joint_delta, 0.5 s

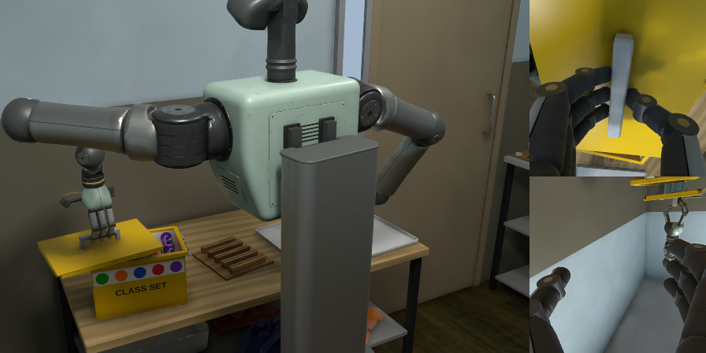R joints 12 74 -71 88 41 51 -22, 461 -332 270, 57 82 0, -82 57 0, 102, tips 0 -61 145, 23 59 147, 0 59 147, -23 59 147. L joints 94 44 -110 95 -72 2 -40, 542 270 268, 0 0 -100, 100 -1 0, 10, tips 0 15 144, 23 -13 146, 0 -13 146, -23 -13 146. Torso joints 939. Base. Camera -899 708 963, 77 -54 -35, -57 -82 -1

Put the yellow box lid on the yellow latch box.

R500506500508500497500501t500500500i500500500m500500500r500501500 L485336489402528527434490t500475487i500516493m500515493r500516493 T497 B500500500
